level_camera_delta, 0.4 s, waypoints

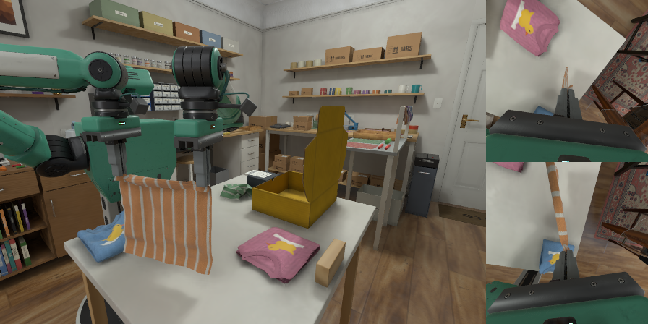R -281 147 499, 0 100 -1, -30 -1 -95, 2. L -80 147 433, -1 100 0, -31 0 -95, 2. Base. Camera 401, 0 25 97, 100 0 0

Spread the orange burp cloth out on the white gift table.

R500504501500500500501 L501504500500500500499 B500500500
